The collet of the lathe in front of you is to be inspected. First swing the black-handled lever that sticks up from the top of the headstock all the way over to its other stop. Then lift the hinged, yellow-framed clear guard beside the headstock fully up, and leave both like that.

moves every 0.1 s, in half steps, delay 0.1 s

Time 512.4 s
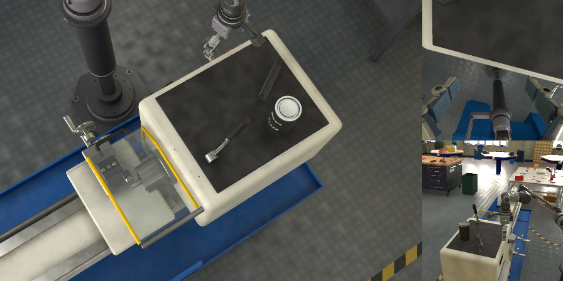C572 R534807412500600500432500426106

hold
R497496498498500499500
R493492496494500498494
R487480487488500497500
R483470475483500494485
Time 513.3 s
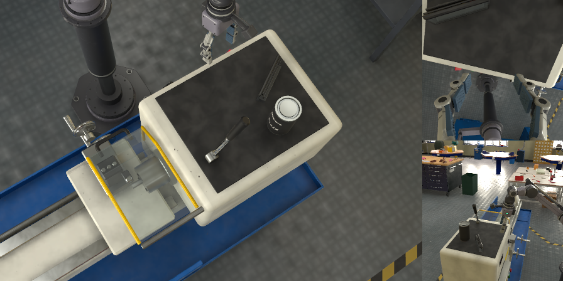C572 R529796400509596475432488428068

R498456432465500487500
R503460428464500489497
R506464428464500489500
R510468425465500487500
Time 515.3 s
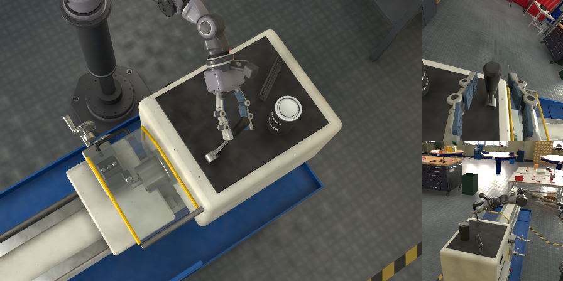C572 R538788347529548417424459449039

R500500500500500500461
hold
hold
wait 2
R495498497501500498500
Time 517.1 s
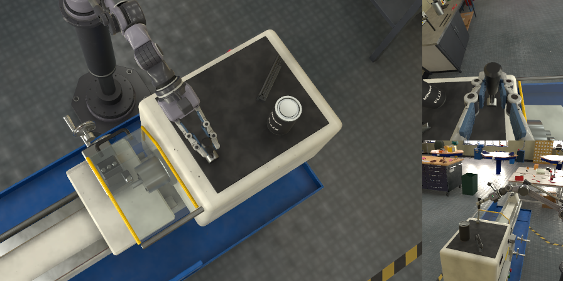C572 R519785334558551437420524446020

R475514479513502480500
R484512485508502488500
R489510488503502495500
hold
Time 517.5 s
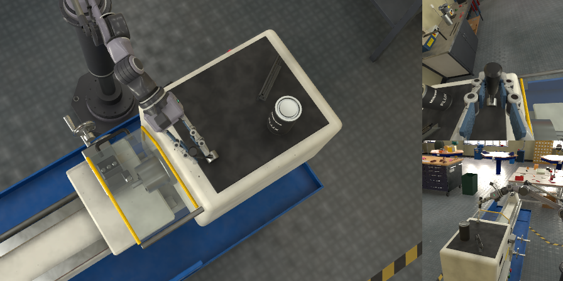C572 R515787332564549440423536448020

hold
R496504495500500500534
R498500499
R494494506
R489488517
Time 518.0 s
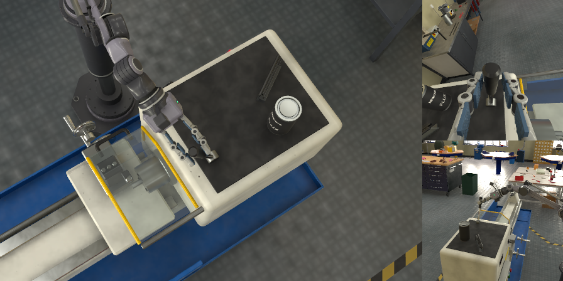C572 R514786332563549440423536448055

R472480529501502498500
R457474541503504495500
R441478552505506489500
R426490560507508485500
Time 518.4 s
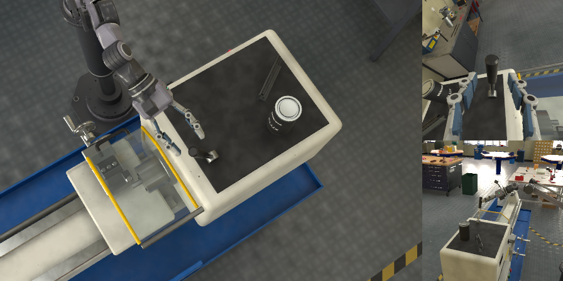C572 R506782340564547439423541451054

R419506560510512480500
R420522558513514480500
R422538555514516478500
R424548551513516475495
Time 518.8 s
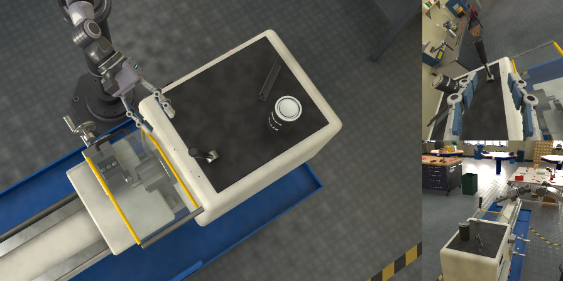C572 R490784352564543437425554460054

R428554546514518474500
R430560543517518473490
R434564541517518473500
R439568537514518474496
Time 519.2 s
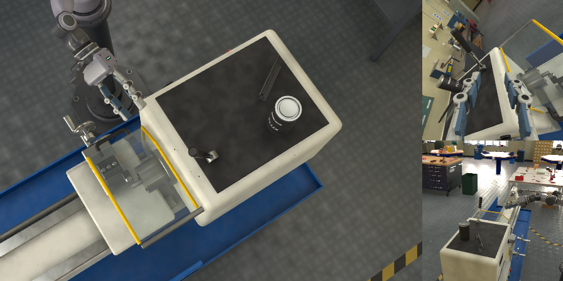C572 R473798363564536432436574479043

R442572534516518475500
R445574531517518473500
R448578529517518473500
R449584527516518472500
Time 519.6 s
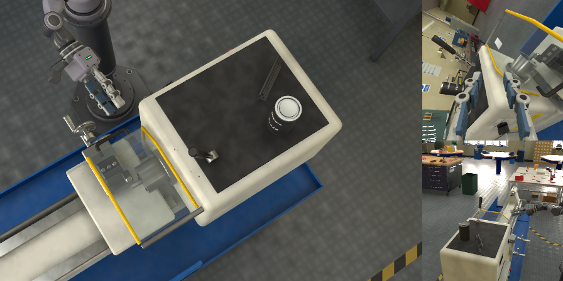C572 R461814370562531428451587496039

R453588525514518474500
R458592521515518476497
R464594515515518476500
R471598508514516478500
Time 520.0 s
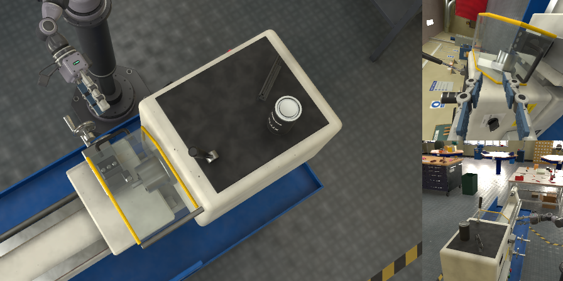C572 R452834374558527423470595510035

R484598495512514481500
R496592483512512484500
R513574468510508488500
R526552455507506493500
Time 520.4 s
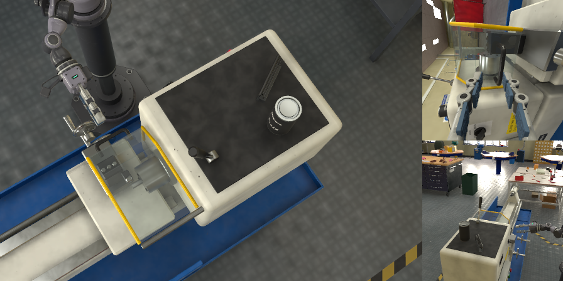C572 R451853371554525420484597519036

R533532452
R530518457
R520510468
R514506478
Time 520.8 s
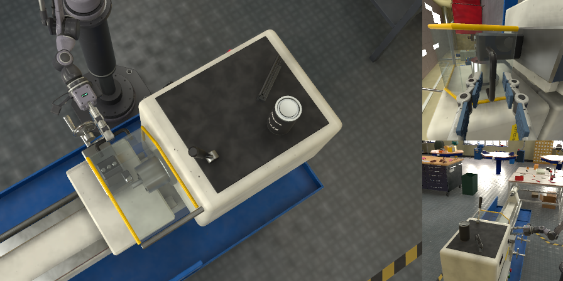C572 R457858362554525419486597521036

R508502488
hold
hold
R499500502500500500465
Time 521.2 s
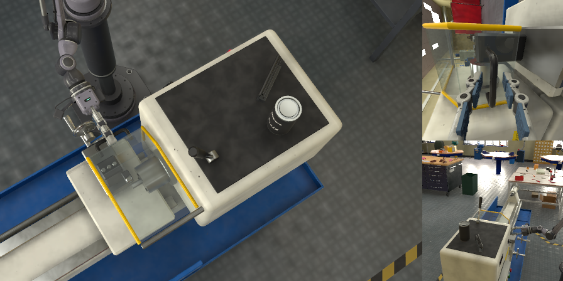C572 R458858360553526419486597521036

hold
R500500500
hold
hold
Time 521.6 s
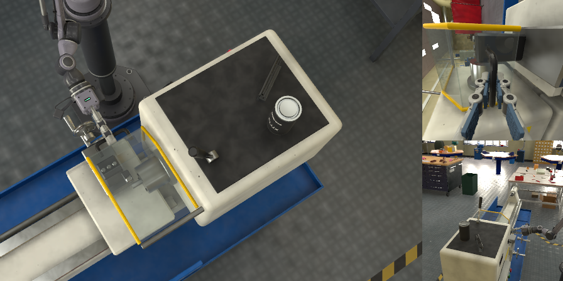C572 R458858361553526419486597521010

hold
R498490503
R496476507
R491446513
R488420519
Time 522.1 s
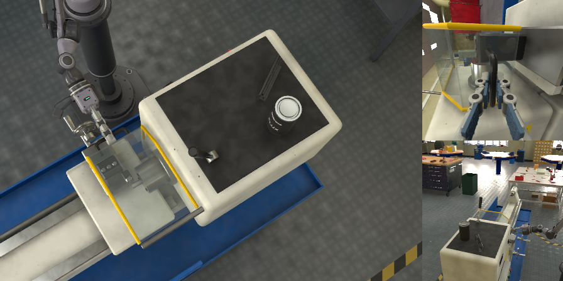C572 R457854362553528420485596523010

R489398517
R489376517
R494368510
R499374502
